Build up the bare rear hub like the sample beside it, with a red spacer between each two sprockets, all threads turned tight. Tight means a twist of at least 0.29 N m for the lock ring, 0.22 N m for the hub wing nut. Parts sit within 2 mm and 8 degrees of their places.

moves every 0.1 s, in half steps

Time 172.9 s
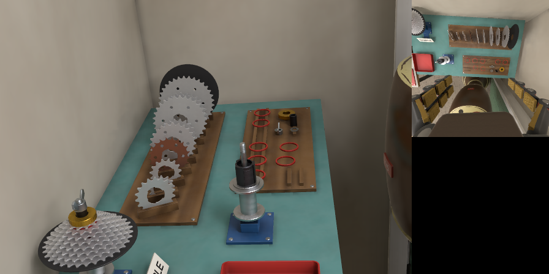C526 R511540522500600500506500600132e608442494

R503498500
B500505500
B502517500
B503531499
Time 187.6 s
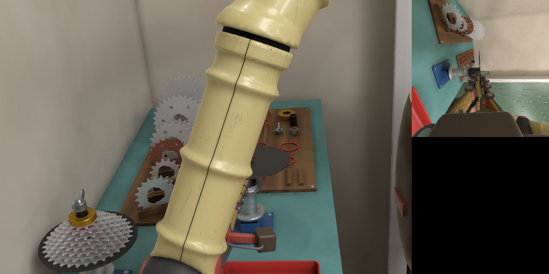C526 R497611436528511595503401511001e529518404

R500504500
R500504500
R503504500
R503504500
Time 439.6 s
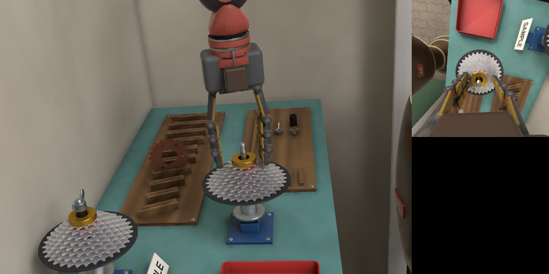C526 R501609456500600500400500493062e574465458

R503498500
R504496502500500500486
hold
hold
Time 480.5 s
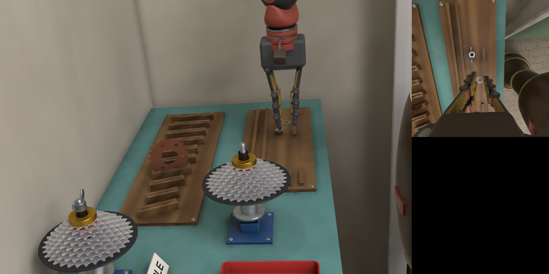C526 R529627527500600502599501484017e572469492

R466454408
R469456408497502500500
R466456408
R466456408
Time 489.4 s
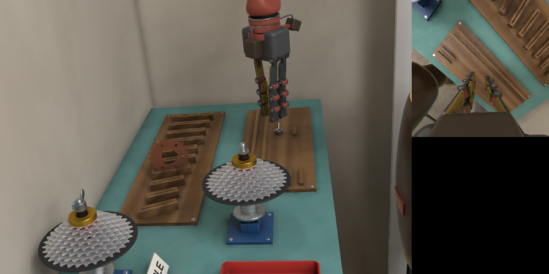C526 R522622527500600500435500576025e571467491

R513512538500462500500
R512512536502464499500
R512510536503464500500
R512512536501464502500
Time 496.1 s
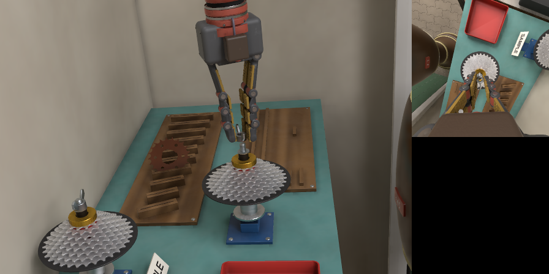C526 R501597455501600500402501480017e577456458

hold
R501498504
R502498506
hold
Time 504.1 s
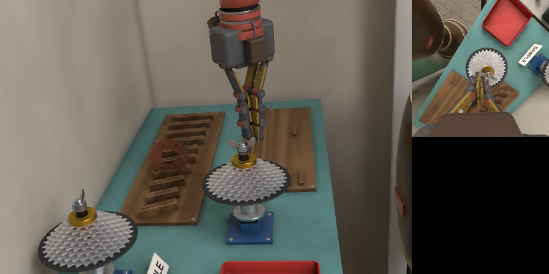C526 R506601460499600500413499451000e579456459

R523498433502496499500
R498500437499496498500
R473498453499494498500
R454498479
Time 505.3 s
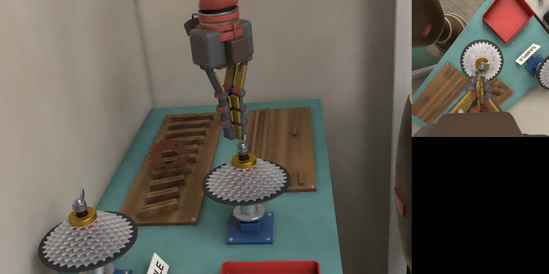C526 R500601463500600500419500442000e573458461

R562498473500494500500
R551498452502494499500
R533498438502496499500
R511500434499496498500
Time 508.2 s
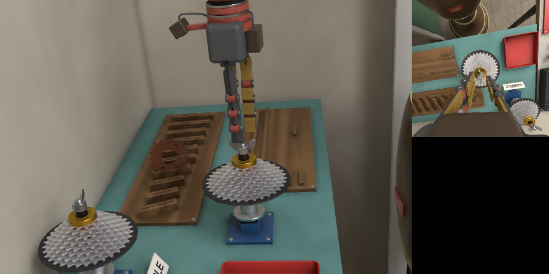C526 R502597455500600500473500404030e578456458

hold
hold
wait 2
R502498503500542500500
R502498503500584500500
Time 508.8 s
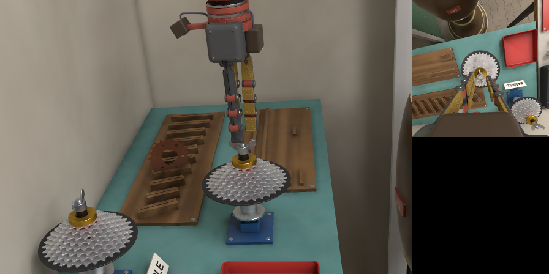C526 R502597456500600500461500408030e578456458

R501498502500598500500
R503496500500600500500
R503496500500600500500
R503496500500600500500
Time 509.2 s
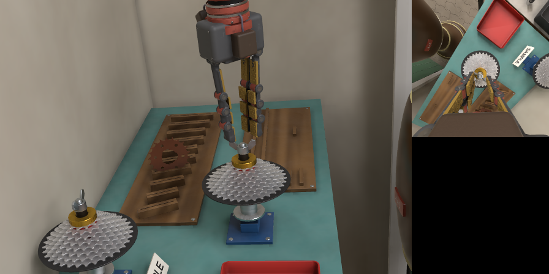C526 R502597455500600500408500460030e578456458

R502498503500600500500
R502498503501600502500
R501498502501600502500
R503496500500600500500
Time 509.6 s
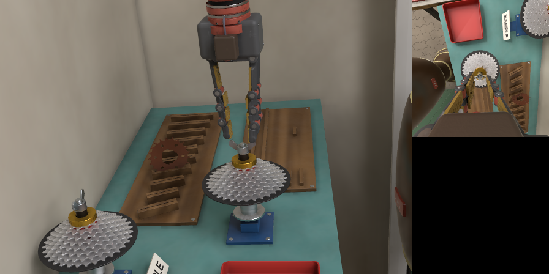C526 R502597455500600500406499534030e578456458

R502496503500600500500
R502496503500602500500
R501498502498602501500
R501498502498600501500
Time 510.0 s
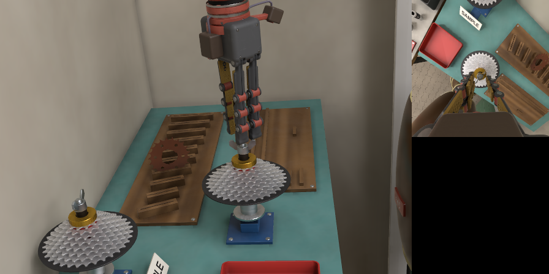C526 R501597455500600500457500590030e578456458

R504496502500600500500
R504498502500592500500
R503510500500558500500
R503520500
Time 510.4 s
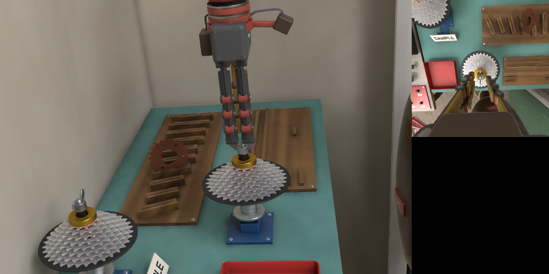C526 R502598455500600500518500598030e577456458

R503524500
R504522502
R504512502
hold
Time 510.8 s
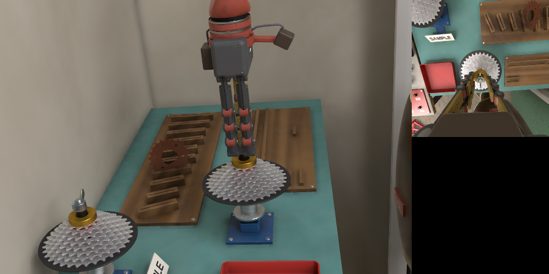C526 R502603455500600500518500598030e574458458

hold
R501496502500500500470
hold
hold
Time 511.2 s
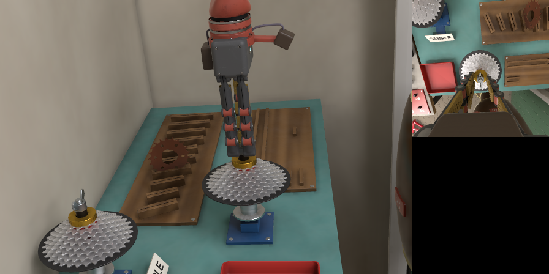C526 R502603455500600500518500598030e574458458

hold
hold
hold
hold
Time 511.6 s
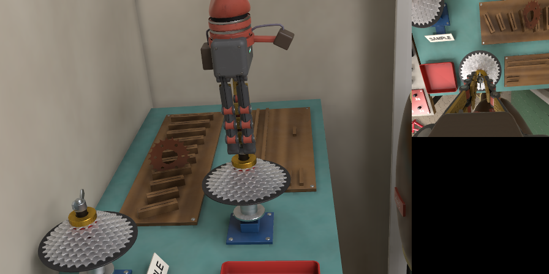C526 R502603456500600500518500598018e574458458

hold
hold
hold
hold
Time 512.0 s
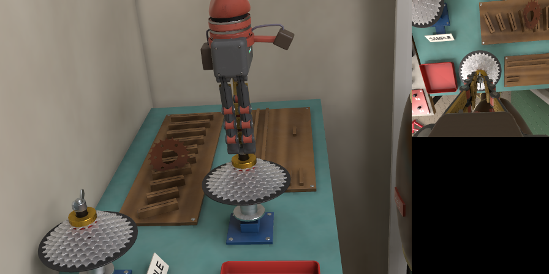C526 R502603456500600500518500598017e574458458

hold
R503498500500538500500
R503498500500574500500
R503496500500586500500
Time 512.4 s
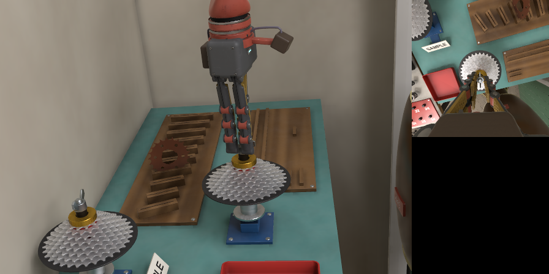C526 R502603456500600500537500593017e574458458

R503496500500588500500
R503496500500588500500
R503496500500588500500
R503496500500588500500
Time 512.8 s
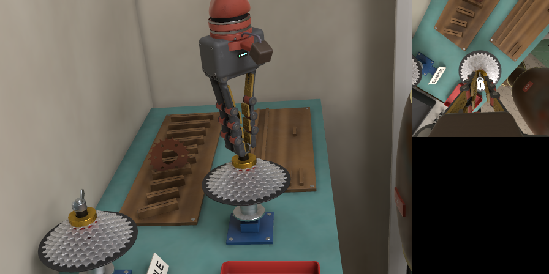C526 R502603455500600500590500544017e574458458

R501496502500586500500
R501496502500578500500
R501496502500570500500
R501496502500560500500
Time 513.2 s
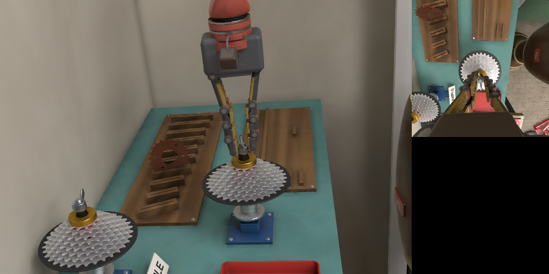C526 R502603455500600500599500486017e574458458

R501496502500550500500
R501496502500540500500
R501496502500530500500
R502496503501518502500
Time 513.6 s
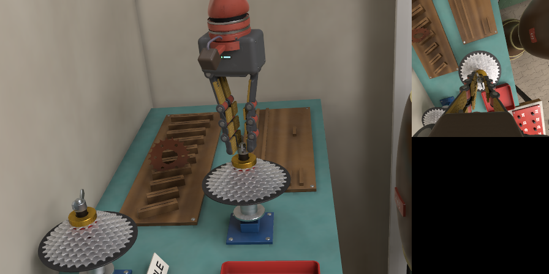C526 R502603455501600500591499458017e574458458

hold
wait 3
R502496503501502502517
hold
hold
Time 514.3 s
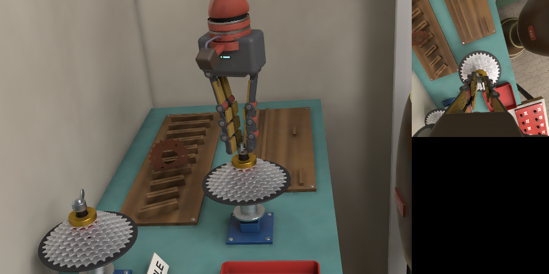C526 R502603455501600500590499456017e574458458

hold
R503498500
hold
hold
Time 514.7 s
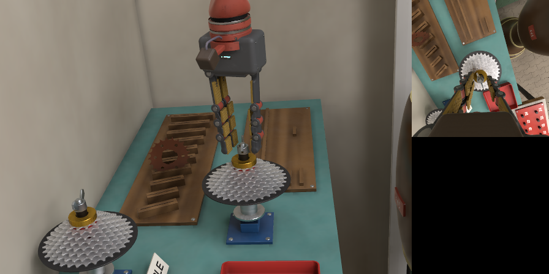C526 R502603455500600500589500455034e574458458

hold
R502488503498500501516
R502474503
R504456505
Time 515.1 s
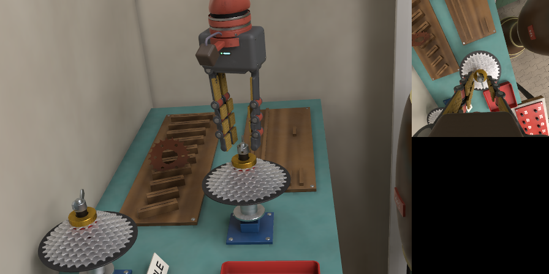C526 R502601455500600500589500455034e576457458

R505442506
R506430508
R506426511
R508426514
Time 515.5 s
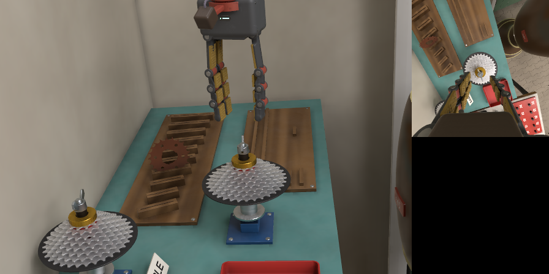C526 R503587457499600500589501455050e585452458

R508428517
R508440517
R506456511
R505472506500500497500
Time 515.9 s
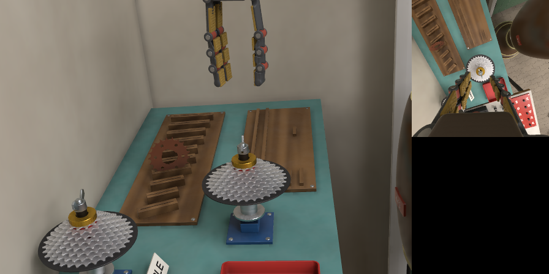C526 R504574460499600500589501455050e593449459

hold
R502496503
hold
hold
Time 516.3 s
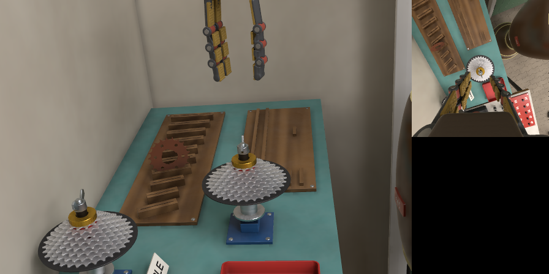C526 R504573460500600500589500455050e593449459

hold
hold
hold
R504498502
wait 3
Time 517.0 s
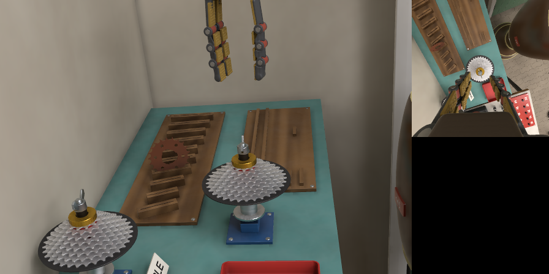C526 R504573460500600500589500455050e594449459

hold
hold
hold
hold
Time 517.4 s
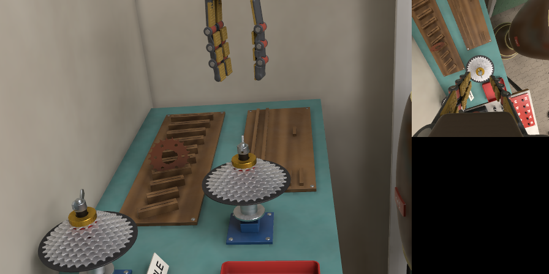C526 R504573460500600500589500455050e593449459

hold
hold
hold
hold
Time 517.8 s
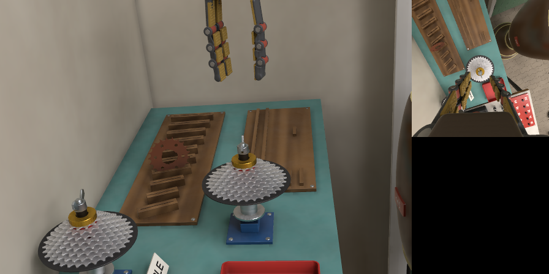C526 R504573460500600500589500455050e593449459

done
